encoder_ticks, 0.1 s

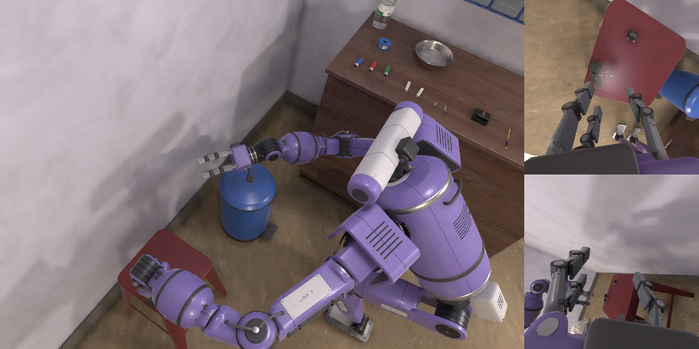R joints 75 35 -32 100 41 -27 73, 755 138 651, 61 78 -17, 15 -32 -94, 88. L joints 57 90 -16 76 93 -80 35, 636 532 567, 6 -11 -99, 57 -82 12, 56. Torso joints 117. Camera 247 722 1853, 23 -48 -84, -84 -54 8
2904,2443,1687,3182,2510,1746,2878,88,2697,3075,1862,2910,3107,1138,2451,56,117

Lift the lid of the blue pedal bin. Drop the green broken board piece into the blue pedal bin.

2765,2379,1757,3226,2420,1789,2911,88,2700,3057,1841,2894,3067,1147,2365,56,117
